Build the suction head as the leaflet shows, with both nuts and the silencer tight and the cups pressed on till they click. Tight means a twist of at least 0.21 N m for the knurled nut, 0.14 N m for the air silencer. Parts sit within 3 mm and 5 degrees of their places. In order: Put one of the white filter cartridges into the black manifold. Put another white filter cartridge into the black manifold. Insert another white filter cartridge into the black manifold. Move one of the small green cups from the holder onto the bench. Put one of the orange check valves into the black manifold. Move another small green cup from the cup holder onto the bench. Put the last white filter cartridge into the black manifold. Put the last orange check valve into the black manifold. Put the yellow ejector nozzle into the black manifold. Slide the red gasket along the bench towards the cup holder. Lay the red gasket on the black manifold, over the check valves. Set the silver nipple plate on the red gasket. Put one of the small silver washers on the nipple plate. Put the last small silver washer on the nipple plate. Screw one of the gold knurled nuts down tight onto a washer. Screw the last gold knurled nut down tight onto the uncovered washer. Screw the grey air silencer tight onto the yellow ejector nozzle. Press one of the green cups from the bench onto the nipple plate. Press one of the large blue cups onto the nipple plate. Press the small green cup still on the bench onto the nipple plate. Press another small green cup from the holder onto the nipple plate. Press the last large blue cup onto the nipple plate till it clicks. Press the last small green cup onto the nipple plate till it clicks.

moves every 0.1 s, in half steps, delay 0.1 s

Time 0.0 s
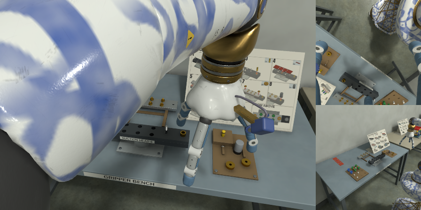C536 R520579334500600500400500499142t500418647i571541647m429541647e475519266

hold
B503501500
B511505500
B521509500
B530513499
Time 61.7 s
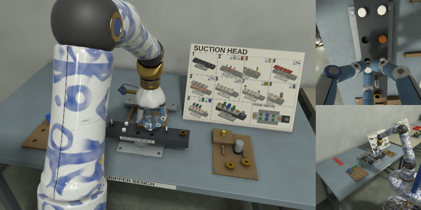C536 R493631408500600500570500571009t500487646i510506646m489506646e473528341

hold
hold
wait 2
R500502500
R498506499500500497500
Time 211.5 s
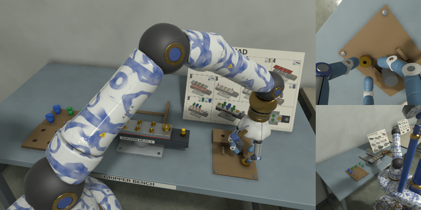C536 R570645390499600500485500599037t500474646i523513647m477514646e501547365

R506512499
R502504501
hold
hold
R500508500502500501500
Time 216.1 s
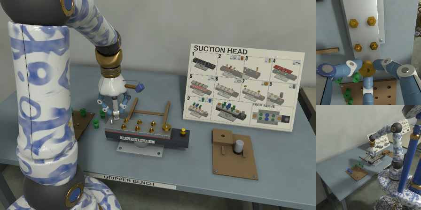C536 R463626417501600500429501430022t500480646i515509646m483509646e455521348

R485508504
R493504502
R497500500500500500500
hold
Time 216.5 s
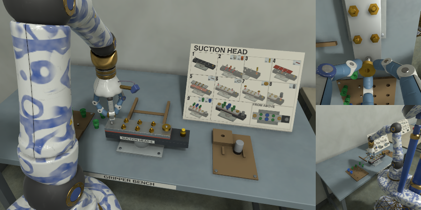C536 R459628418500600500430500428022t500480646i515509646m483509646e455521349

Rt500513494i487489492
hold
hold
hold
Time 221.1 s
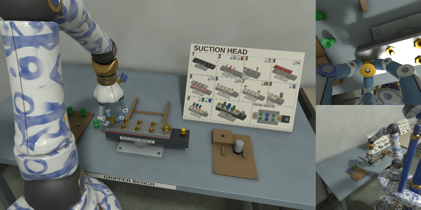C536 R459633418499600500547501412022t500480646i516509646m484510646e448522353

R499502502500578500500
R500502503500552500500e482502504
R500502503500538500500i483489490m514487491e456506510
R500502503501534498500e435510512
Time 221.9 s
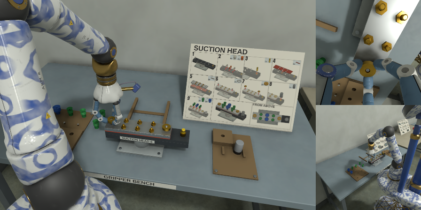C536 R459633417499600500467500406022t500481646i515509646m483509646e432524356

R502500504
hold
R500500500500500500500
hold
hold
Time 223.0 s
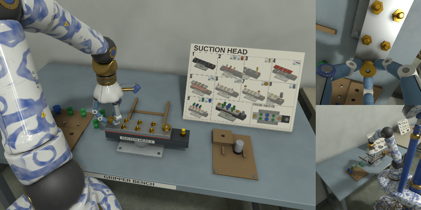C536 R459633418500600500464500407025t500480646i516511647m482510646e430525357

R502500501500412500500t500497500i501500499m498500499
R500500500500394500500t500496500i503500499m497502499
R500500500500390500500t500498500
R500500500500388500500i502501500
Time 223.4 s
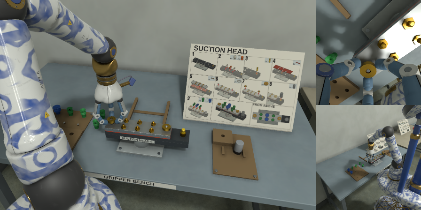C536 R459633418500600500526500403030t500476646i518511646m479511646e433524357

R500498500500388500500t500499500i503502500m499501500
R500498500499390502500i503502501m499501501
R500500500499388502500t500498501
R500500500502390501500
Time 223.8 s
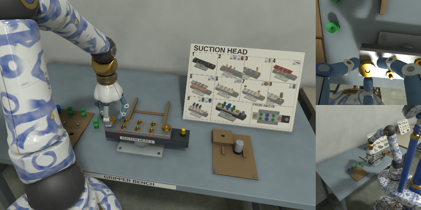C536 R459633418500600500589500454035t500475646i522513646m477513646e438523355

R501500498502390501500
R500500500500390500500
R499500502500390500500
R500498500499388502500
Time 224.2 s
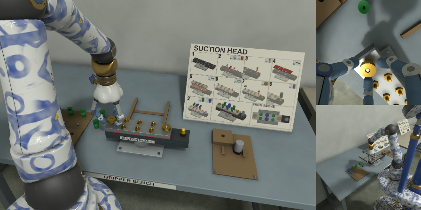C536 R459633418500600500594500534036t500474647i522513647m477513646e442523355

R501498498499388502500
R500500500500390500500
R500500500500390500500
R500500500500390500500
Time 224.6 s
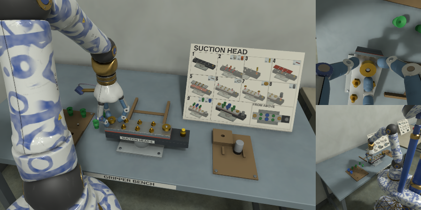C536 R459633418500600500539500592036t500474647i522513647m477513646e444522354

R500500500499388502500
R500500500499388502500
R500498500500390500500
R500498500500390500500
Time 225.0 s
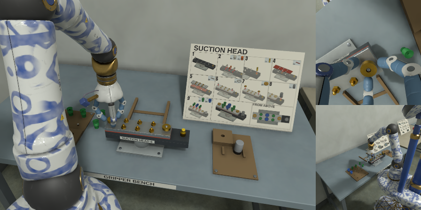C536 R459633418500600500458500591036t500474647i522513647m477513646e446522354

R500500500500388500500
R500500500500390500500
R500500500500390500500
R500500500499388502500
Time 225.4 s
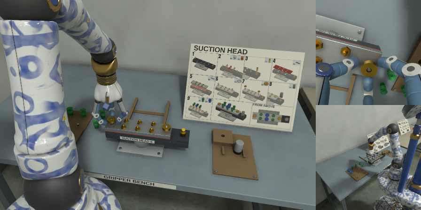C536 R459633418500600500405500531036t500474647i522513647m477513646e448522354

R500500500499390502500
R500498500502390501500
R500498500502390501500
R500500500500388500500
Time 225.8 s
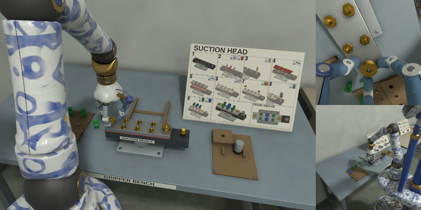C536 R459633418500600500413500451036t500474647i522513647m477513646e449522353

R500500500500396500500
R500500500500436500500
R500500500500476500500
R500500500
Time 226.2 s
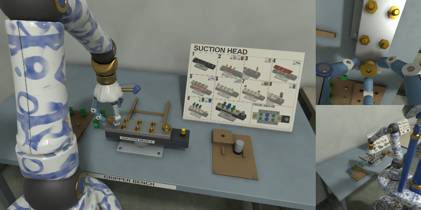C536 R459633418500600500455500410036t500474647i522513647m477513646e451522353

hold
Rt500504500i497498500m502499500
R500500500500502500500t500506500i496497500m504498500
Rt500506500i495497500m504498500
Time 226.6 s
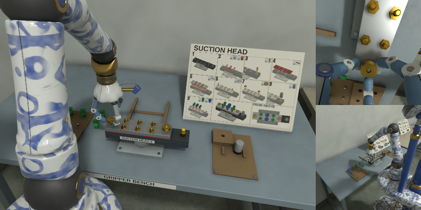C536 R459633418500600500456500410035t500475647i522513647m477513646e451522353

Rt500506500i495497500m504498500
R498498499t500506500i495497500m504498500
Rt500501499i499499499m501500500
Rt500507496i491495495m507496496
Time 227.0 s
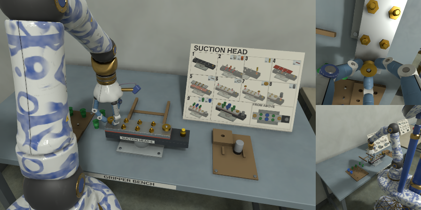C536 R459633418500600500456500410025t500481648i518510648m481511647e451522353

R500500500t500513493i484491491m514492492
R500500500500508500500t500517492i480489489m518489490
R500498500500546500500
R500498500500586500500t500515493i481489489e487500501
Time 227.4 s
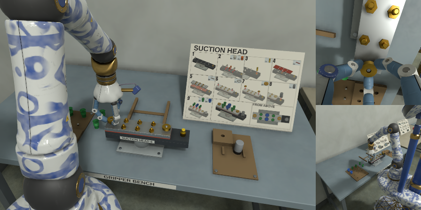C536 R459633418500600500450500413022t500482646i517510646m483510646e450522353

R500498500500606500500
R500498500500610500500
R500498500500612500500
R500498500500612500500
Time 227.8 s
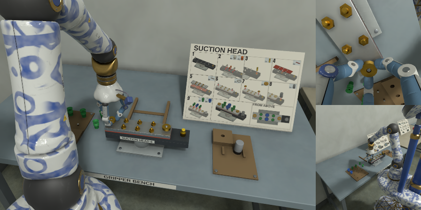C536 R459633418500600500404500473022t500482646i517509646m483510646e448522353

R500498500498612499500
R500498500498610499500
R500498500501610498500
R500498500501612498500
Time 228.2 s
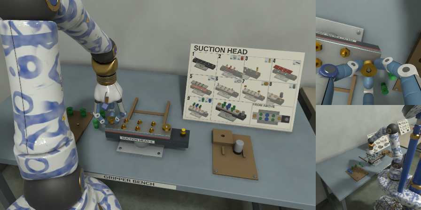C536 R459633418500600500415500553022t500482646i517509646m483510646e447522354

R499498502500612500500
R499498502500612500500
R499498502500610500500
R499498502500610500500
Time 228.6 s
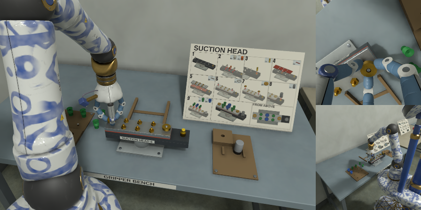C536 R459633418500600500472500596022t500482647i517509646m483510646e446522354

R500498500500612500500
R500498500500612500500
R500498503501610498500
R500498503501610498500
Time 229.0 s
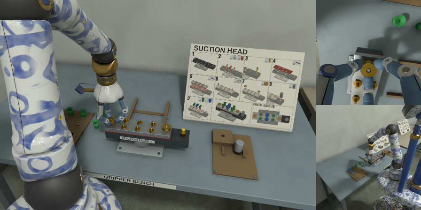C536 R459633418500600500560501580022t500482647i517509646m483510646e444522354

R502498501500612500500e483502503
R502498501500612500500
R502498501501610498500
R502498501501610498500
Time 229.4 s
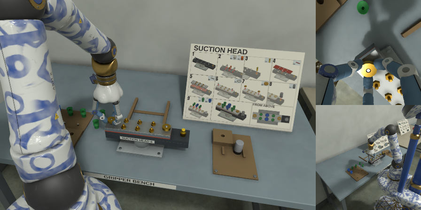C536 R459633418500600500599500511022t500482647i516509646m483510646e441523355

R502498501500612500500
R502498501500612500500
R502498501500610500500
R502498501500612497500
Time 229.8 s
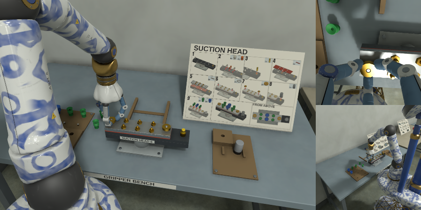C536 R459633418499600500575501434022t500482647i516509646m483510646e439523355

R502498501500612497500
R502498501500610500500
R503498500500610500500e465508507
R503498500500604500500e442518512
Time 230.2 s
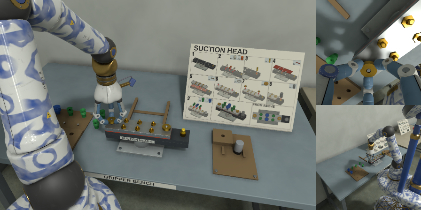C536 R459633418500600500513500401022t500482646i516510646m482510646e435524356

R500498500501566498500
Ri483488489
hold
Rt500514493i484489491m515490492
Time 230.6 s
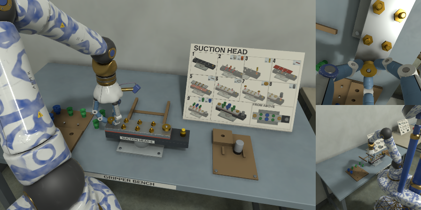C536 R459634418500600501464501407022t500482646i517510646m483510646e427526358

Rt500511495i487492493m512492494
Rt500504498i495497498m504497498e489504505
R502498501500502500500t500499500i501500500m500501500
Rt500499500i501500500m499501500
R503498500500492500500t500498500i501501500m499501500
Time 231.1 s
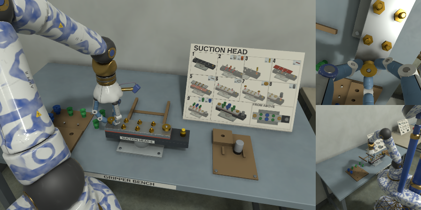C536 R459633418500600500463500407024t500481647i518510647m482511646e425527358

R501498498500452500500t500498500i501501500m498500500
R500500500500412500500t500494500i505503500m496502500
R500500500500394500500m496502500
R500500500498390499500t500496500i503501500m498501500
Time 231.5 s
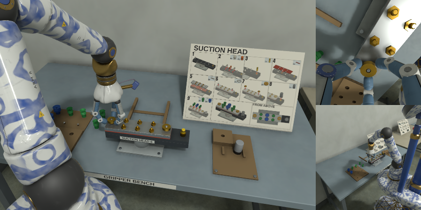C536 R459633418500600501496501400030t500478647i520512647m479512647e429525357

R498500499500388500500
R500500500499388502500
R501498498499390502500
R500498500500390500500
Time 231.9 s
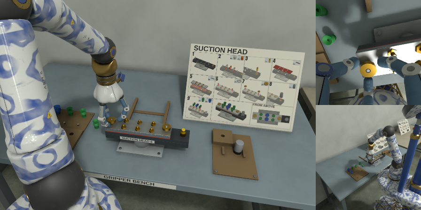C536 R459633418500600500571500429037t500474647i523513647m477513647e436524356

R500500500500388500500
R500500500500388500500
R500500500499390502500
R500500500499390502500
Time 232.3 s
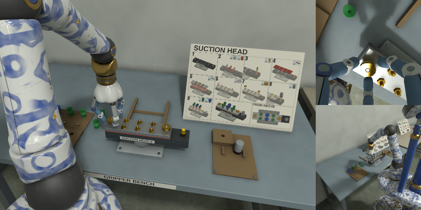C536 R459633418500600500600500504037t500474647i523513647m477513647e440523355

R499500502500390503500
R500500500502390501500
R501498498500390500500
R500498500500388500500
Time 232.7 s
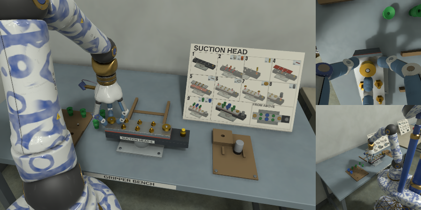C536 R459633418500600500565500576037t500474647i523513647m477513647e443522354

R499500502500390500500
R500500500500390500500
R498500499499390502500
R500500500499388502500
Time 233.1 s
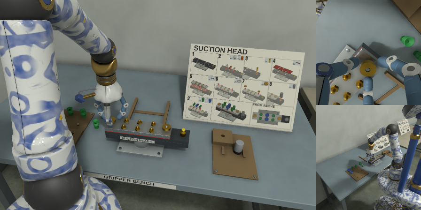C536 R459633418500600501488499599037t500474647i523513647m477513647e445522354

R500500500500388500500e500500500
R500500500500388500500
R500500500500390500500
R500500500500390500500
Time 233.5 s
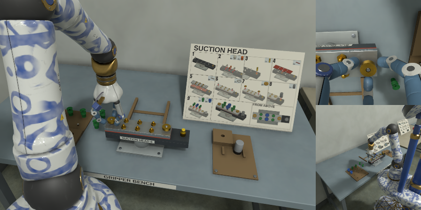C536 R459633418500600500419500558037t500474647i523513647m477513647e446522354

R500500500500390500500
R500498500500388500500
R500498500500390500500
R500500500500390500500
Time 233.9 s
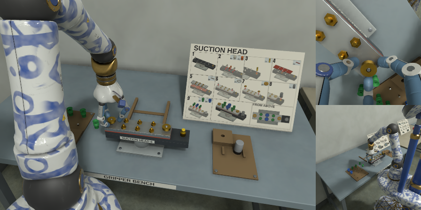C536 R459633418500600500402500480037t500474647i523513647m477513647e448522354

R500500500502390501500
R500500500500396503500
R501500498500434500500
R500500500
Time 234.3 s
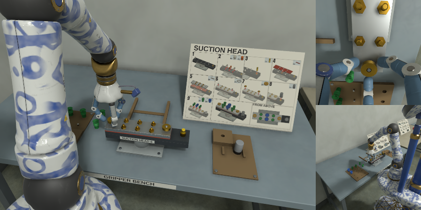C536 R459633418499600500447500415037t500474647i523513647m477513647e449522354

R498498499500498500500
hold
R500500500500500500500t500503500i497498500m503499500
Rt500506500i495497500m505498500
